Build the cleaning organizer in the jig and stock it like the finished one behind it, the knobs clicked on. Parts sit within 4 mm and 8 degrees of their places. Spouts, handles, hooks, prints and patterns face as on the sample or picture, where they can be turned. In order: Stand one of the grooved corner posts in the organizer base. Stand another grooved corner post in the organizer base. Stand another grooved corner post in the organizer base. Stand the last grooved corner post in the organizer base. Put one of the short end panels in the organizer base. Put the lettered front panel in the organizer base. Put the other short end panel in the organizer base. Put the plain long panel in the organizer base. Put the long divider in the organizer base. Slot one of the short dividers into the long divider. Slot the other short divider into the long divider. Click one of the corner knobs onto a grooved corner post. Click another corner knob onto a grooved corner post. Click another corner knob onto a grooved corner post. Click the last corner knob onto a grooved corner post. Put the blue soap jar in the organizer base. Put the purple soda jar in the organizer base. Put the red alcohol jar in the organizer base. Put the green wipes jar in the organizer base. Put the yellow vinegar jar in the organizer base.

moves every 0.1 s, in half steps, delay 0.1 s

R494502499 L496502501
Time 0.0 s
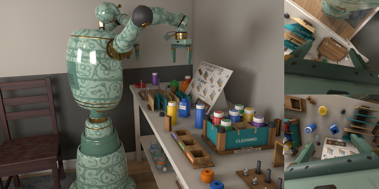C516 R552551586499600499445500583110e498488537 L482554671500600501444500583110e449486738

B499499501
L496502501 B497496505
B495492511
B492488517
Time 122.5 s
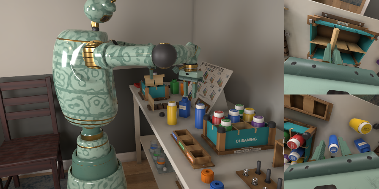C516 R557585543500600500434500575040e522527479 L512596702499600501481499598005e442534711

L498540500
L500536500
L500530500
L498522498
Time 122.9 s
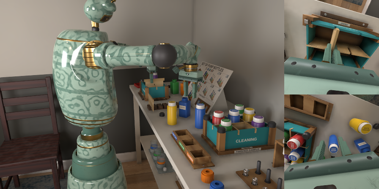C516 R557585543500600500434500575040e522527479 L512604702499600501481499598005e443536711

L500512498
L500506500
hold
hold
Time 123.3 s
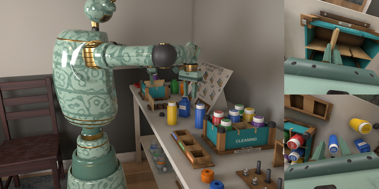C516 R557585543500600500434500575040e522527479 L512606702499600501481499598005e443537711

L498504500498500500500
L498508500
L498514500
L500518500
L500520500
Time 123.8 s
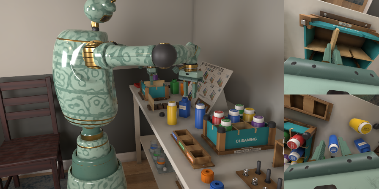C516 R557585543500600500434500575040e522527479 L512607702499600500481500598005e443537711

L500520500
L498514500
hold
hold
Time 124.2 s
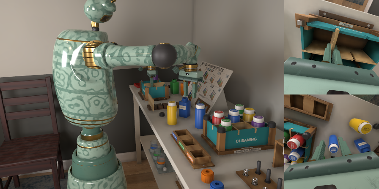C516 R557585543500600500434500575040e522527479 L512611702499600500481500598005e444538710

hold
L500508500
L500516500
L500520500502500500500
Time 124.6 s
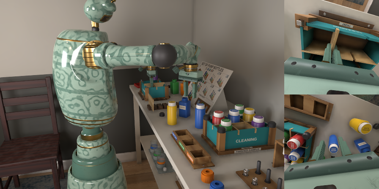C516 R557585543500600500434500575040e522527479 L512611702499600500481500598005e444538710

L500516500
L500510498
hold
L498502500
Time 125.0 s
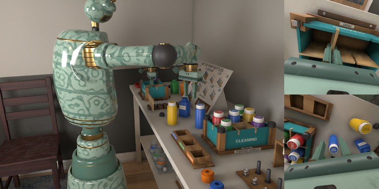C516 R557585543500600500434500575040e522527479 L512614702499600501481499598005e445539710

hold
L498502500500500500515
hold
L500502500
hold
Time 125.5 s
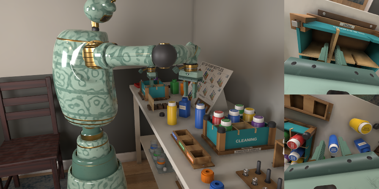C516 R557585543500600500434500575040e522527479 L512614702499600501481499598020e444539710

L500498500
L500482500
L498460498
L497428493500504502500
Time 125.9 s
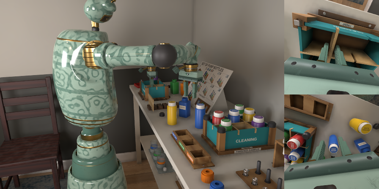C516 R557585543500600500434500575040e522527479 L512613702499600501481499598020e444539710

L497410481500514502500
L496428443500540500500
L491460406500566500500
L490494385500582500500e525498496
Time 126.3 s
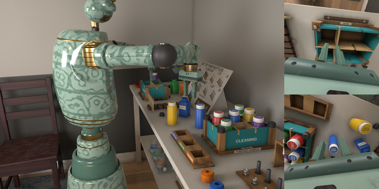C516 R557585543500600500434500575040e522527479 L512596694500600501501499600020e443535711

L492518378500588502504e544504490
L490528375498590502500e553514485
L490528377498588502500
L489528379498586500500
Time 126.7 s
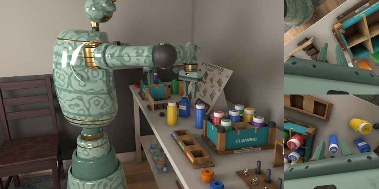C516 R557585543500600500434500575040e523528479 L511599668500600501561499580024e451536709

L490528385500582500500
L490524400500570500500
L491518420498556500500
L494514445498540500500
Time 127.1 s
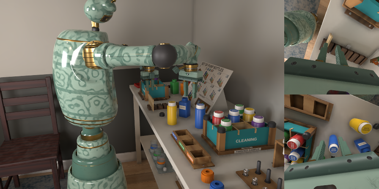C516 R557585542500600500434500575040e523528479 L509604646500600501594500535024e465542703

L497510463500526500500
L499506482500512500500
hold
hold
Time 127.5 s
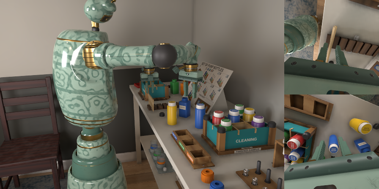C516 R557585542500600500434500575040e523528479 L509605639500600501598500519024e471545699

hold
hold
L500526502
L500552502
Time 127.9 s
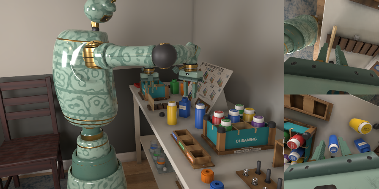C516 R557585543500600500434500575040e523528479 L509605639500600501598500519024e471545699

L500560500
L500550500
L498530500500500500500
hold
